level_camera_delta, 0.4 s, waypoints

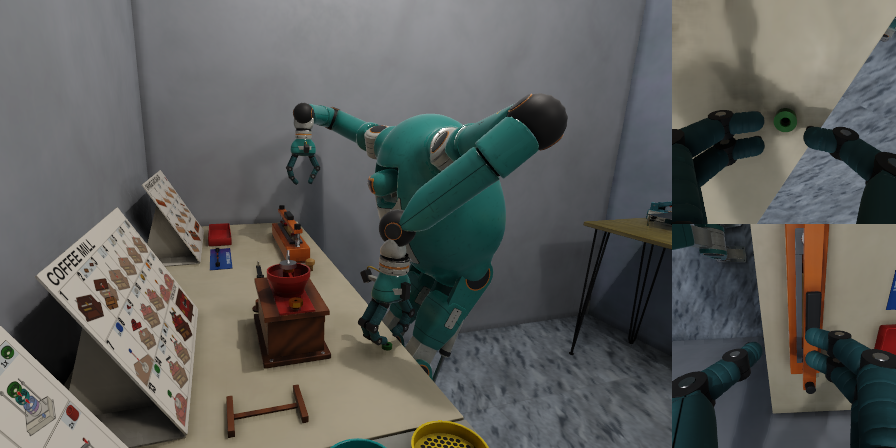R -118 187 1433, -1 100 0, -96 -1 -29, 38, tips 0 -28 145, 12 27 146, -12 27 146. L 113 421 731, -4 100 -3, 78 5 62, 31, tips 0 24 129, 12 -23 130, -12 -23 130. Base. Camera 442, 0 24 97, 100 -2 0

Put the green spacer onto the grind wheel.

R500500500500500500501t500501500i500500500m500500500 L499522501500501500501t500500500i500500500m500499500 B500500500
